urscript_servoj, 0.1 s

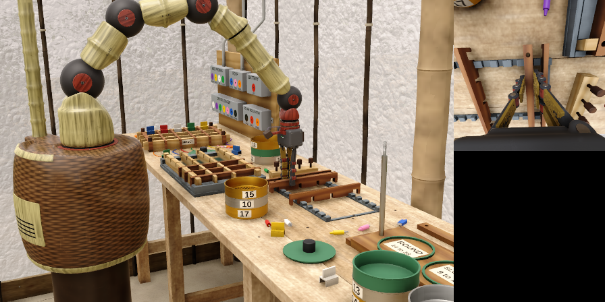R joints 31 38 34 70 0 37 -8, 595 -336 43, 1 0 -100, 39 92 0, 17. Torso joints 306. Base. Camera -814 -1468 605, 68 69 -25, 71 -71 -3
servoj([0.5386, 0.6599, 0.5916, 1.2277, 0.0035, 0.6505, -0.1448])
rq_move(222)
set_torso([0.306])
set_base([0.000, 0.000, 0.0000])

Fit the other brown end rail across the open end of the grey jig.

servoj([0.5377, 0.6108, 0.5819, 1.2539, 0.0032, 0.6818, -0.1481])
rq_move(237)
set_base([0.000, 0.000, -0.0001])
